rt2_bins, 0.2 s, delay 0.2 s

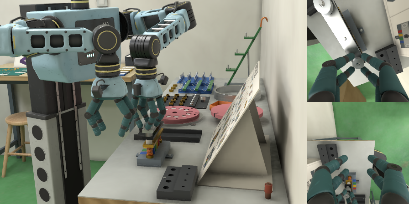R 404 -300 991, 0 0 -100, -94 -35 0, 45, tips 19 -31 131, 19 30 131, -19 30 131, -19 -30 131. L 390 -118 951, 0 0 -100, 99 -13 0, 13, tips 18 14 131, 19 -15 131, -19 -15 131, -19 14 131. Base. Camera 1009 -1029 1302, -53 81 -25, 84 54 -4

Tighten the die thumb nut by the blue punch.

0 128 128 128 128 128 128 153 128 128 128 128 128 128 128 128 128 128 128 128 128 128 128 128 128 213 225 128 128 128 128 128 128 128 128 128 128 128 128 128 128 128
